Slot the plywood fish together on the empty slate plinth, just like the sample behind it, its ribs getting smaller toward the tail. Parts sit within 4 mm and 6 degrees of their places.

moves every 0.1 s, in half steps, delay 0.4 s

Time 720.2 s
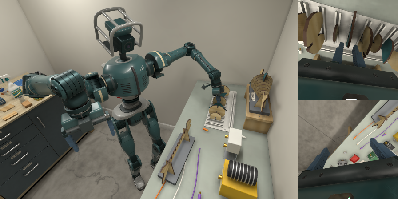C535 R444598333500600500589500545110e385562376 L606684477522597489545500589024e564603547

L500500500500500500485
hold
hold
hold
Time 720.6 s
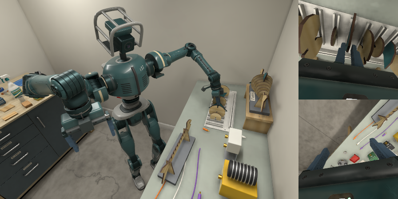C535 R444598333500600500589500545110e385562376 L606688477522597489545500589015e565603546

hold
hold
L501486498
L499468497
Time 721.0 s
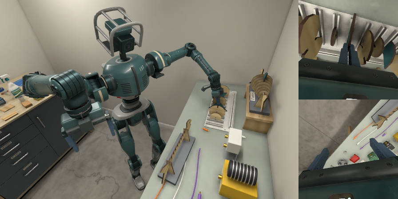C535 R444598333500600500589500545110e385562376 L606688478522597489545500589005e565603546

L494436494
L484410486
L468396470
L450400450
L431418431
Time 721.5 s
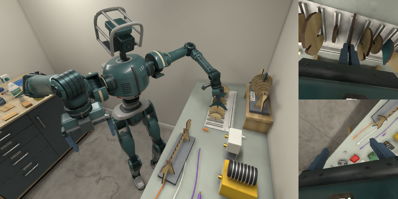C535 R444598333500600500589500545110e385562376 L606683477522597489545500589005e564603547

L419436418
L410456411500502500500
Re498500499 L405472407499504502500e546522417
L405484407499504502500
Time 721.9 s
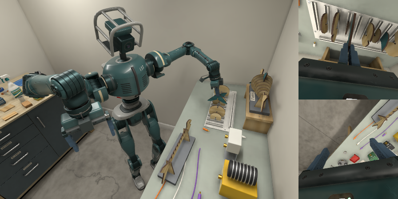C535 R444598333500600500589500545110e385562376 L598662470522597488545500589005e563601549

L407486408500504500500
L406478412500504500500
L410462413499504502500
L411462416499504502500e513496367
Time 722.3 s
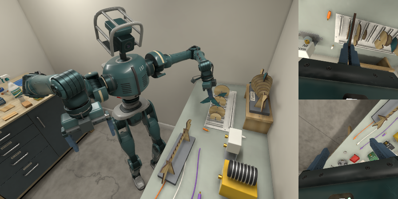C535 R444598333500600500589500545110e385562376 L579653451522597488547500588005e571606535

L412472414500504500500e501490365
L409490411500504500500e490480367
L405510409e478480371
L411534416498502499500
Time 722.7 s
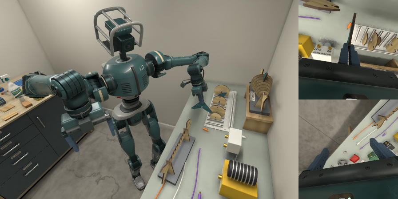C535 R444598333500600500589500545110e385562376 L559647432522597488549500587005e579609509

L421552423
L445570447
L470574470
L489562490
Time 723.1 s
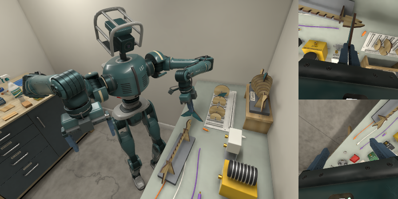C535 R444598333500600500589500545110e385562376 L539646414523597488551499586005e577606480

L497542497
L500520500
hold
hold
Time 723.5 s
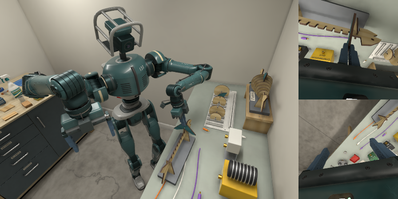C535 R444598333500600500589500545110e385562376 L529660404523597488551499586005e570612464

hold
L500502500
L502506501502502501500
L502510501
L501512503
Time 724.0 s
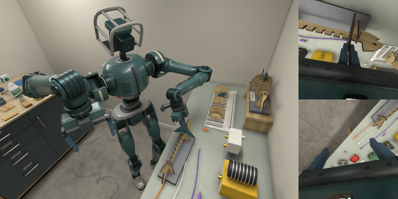C535 R444598333500600500589500545110e385562376 L529664404523597487551500586005e570615465

L499510502
L500508500
L501508498
L500510500
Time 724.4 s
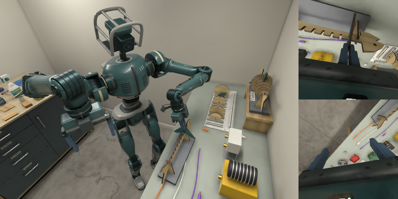C535 R444598333500600500589500545110e385562376 L529665404522597488552499585005e570616465

L500510500
L500510500
L500510500
L500510500
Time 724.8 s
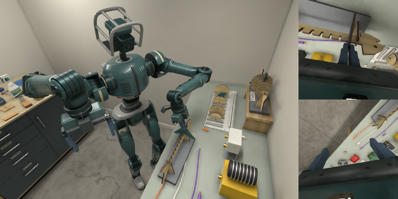C535 R444598333500600500589500545110e385562376 L529667404522597488552499585005e570617465

L499514502
L500500500500500500500
L502500501
hold
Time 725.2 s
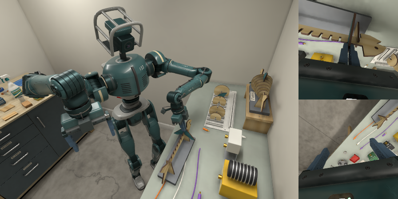C535 R444598333500600500589500545110e385562376 L529669404522597487552499585005e570618465

hold
hold
hold
L500500500
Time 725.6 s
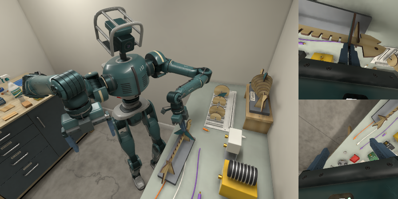C535 R444598332500600500589500545110e385562376 L529669404522597487552499585005e570618465

L500502500
L500504500
L500506500
L500510500
L500510500
L500510500
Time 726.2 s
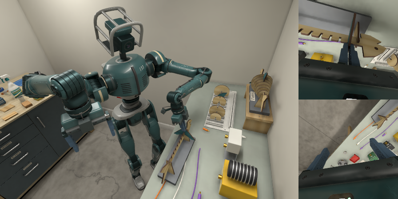C535 R444598333500600500589500545110e385562376 L529669404522597487552499585005e570618465

L500510500
L500510500
L500506500
hold
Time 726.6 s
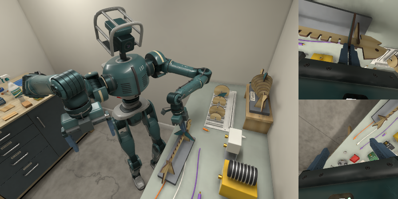C535 R444598333500600500589500545110e385562376 L529671404522597487552499585005e570619465

hold
L502504501502500501512
L502502501
hold
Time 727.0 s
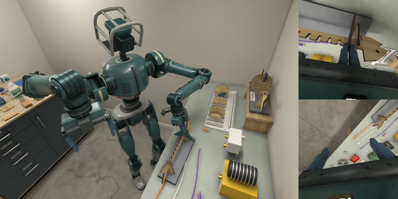C535 R444598333500600500589500545110e385562376 L529672404522597487552500585005e570619466

hold
hold
hold
L500486500
L502466501500500500508
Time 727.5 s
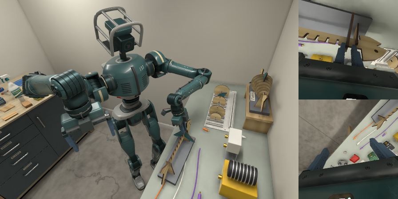C535 R444598333500600500589500545110e385562376 L529672404522597488552499585017e570619466

L510438508
L523416519
L546414537
L570426559e538458585
L590450574500498500500e535468610
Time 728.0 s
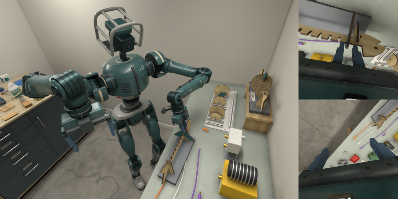C535 R444598332500600500589500545110e385562376 L530667404522597488552499585025e570618465

L598470583
L600488590500498500500
L597502591
L595508593501498498500
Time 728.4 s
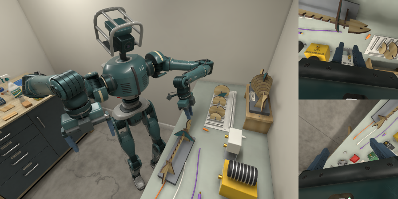C535 R444598332501600500589500545110e385562376 L539652412522597487552499585025e576610476

L596512595501496498500
L591518596
L591522598500496500500
L588524599
